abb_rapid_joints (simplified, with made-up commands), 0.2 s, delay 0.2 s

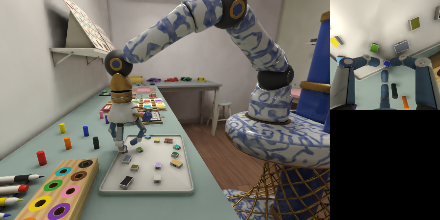R joints -28 51 -23 75 20 59 -25, 608 141 23, 0 0 -100, 89 45 0, 26, tips 0 -21 132, 19 10 133, -19 10 133. Torso joints 449. Base. Camera 503 592 277, -4 -96 -29, -100 4 0
MoveAbsJ [-27.9,50.9,-22.8,74.8,20.5,58.6,-24.7], v10, fine, tool0;
g_MoveTo 26.4;
Set_thumb [0.0,-21.1,132.4];
Set_index [18.6,10.5,132.7];
Set_middle [-18.6,10.2,132.9];
Set_torso [448.7];
Set_base [0.0,0.0,0.0];

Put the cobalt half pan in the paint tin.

MoveAbsJ [-27.5,51.3,-22.4,75.6,20.7,57.3,-25.2], v20, fine, tool0;
g_MoveTo 26.1;
Set_thumb [0.0,-20.3,132.7];
Set_index [18.0,10.3,132.5];
Set_middle [-18.0,10.0,132.8];
Set_base [-0.1,0.1,0.0];
